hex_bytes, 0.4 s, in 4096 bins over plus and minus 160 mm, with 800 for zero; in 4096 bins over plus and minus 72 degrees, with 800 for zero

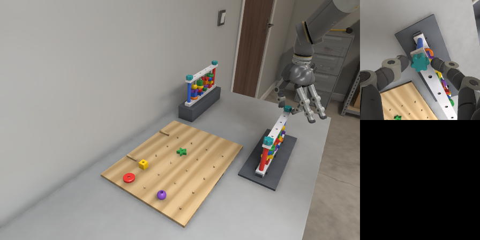R 434 429 817, 0 100 0, 45 0 -89, 37, tips 0 -31 176, 30 124 158, 0 29 178, -30 124 158. Base. Camera 595, 0 52 85, 100 -1 0

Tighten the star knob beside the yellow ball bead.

8067FE7FE7FF8022EDC0B8008008008008077F180080080080080D7EE800800800
